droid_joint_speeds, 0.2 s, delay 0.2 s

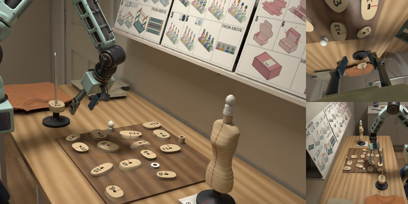R joints -16 38 -35 122 58 66 16, 382 67 125, -14 57 -81, -97 -24 0, 73. Torso joints 393. Base. Camera -115 -1189 634, 51 79 -33, 85 -52 7

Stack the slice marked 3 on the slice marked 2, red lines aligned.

[0.50, 0.46, 0.03, -0.70, -0.27, 0.34, -0.26, 0.47, 0.000, 0.000, 0.000, 0.00]
